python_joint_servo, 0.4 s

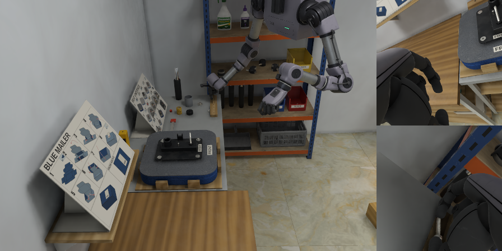R joints -6 19 52 -16 -64 126, 217 -553 2, 1 0 -100, -47 -88 0, 15, tips 16 24 108, 23 66 109, 5 44 65, -12 41 58, -27 39 53. L joints -14 25 134 15 -81 17, 390 331 338, 0 0 -100, -100 0 0, 13, tips 16 -27 108, 23 -66 109, 5 -44 74, -11 -40 66, -27 -38 59. Torso joints 647. Base. Camera 1277 1406 1143, -34 -78 -52, -90 44 -7
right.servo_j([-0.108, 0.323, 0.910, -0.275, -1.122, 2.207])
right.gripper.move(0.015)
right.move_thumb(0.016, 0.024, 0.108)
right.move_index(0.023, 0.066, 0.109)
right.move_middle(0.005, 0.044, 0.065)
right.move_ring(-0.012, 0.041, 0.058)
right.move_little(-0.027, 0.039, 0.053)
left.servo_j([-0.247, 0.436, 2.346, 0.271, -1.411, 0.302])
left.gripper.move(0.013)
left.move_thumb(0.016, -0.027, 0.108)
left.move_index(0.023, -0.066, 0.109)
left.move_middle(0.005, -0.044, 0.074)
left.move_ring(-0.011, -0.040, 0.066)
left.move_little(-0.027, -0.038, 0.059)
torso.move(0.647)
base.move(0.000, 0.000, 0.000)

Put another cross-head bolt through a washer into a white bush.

right.servo_j([-0.072, 0.332, 0.887, -0.267, -1.128, 2.187])
right.gripper.move(0.001)
right.move_thumb(0.016, 0.028, 0.107)
right.move_index(0.023, 0.061, 0.108)
right.move_middle(0.005, 0.045, 0.063)
right.move_ring(-0.011, 0.041, 0.057)
right.move_little(-0.027, 0.040, 0.051)
left.servo_j([-0.245, 0.435, 2.345, 0.270, -1.412, 0.300])
left.move_thumb(0.016, -0.028, 0.108)
